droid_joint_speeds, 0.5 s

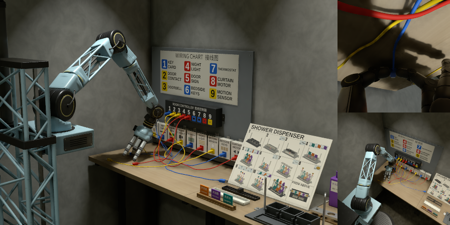R joints -20 56 -15 96 41 55 123, 655 194 15, -33 29 -90, -79 -60 10, 12, tips 0 -20 157, 30 121 160, 0 15 159, -30 119 162. Torso joints 511. Base. Camera -884 -1632 700, 69 70 -18, 71 -70 0

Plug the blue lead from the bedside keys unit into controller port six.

[0.02, -0.36, -0.02, 0.56, 0.15, -0.21, -0.01, 1.00, 0.000, -0.004, 0.003, 0.000, -0.025, 0.016, 0.000, 0.007, 0.007, 0.000, -0.025, 0.017, 0.000, 0.000, 0.000, 0.000]
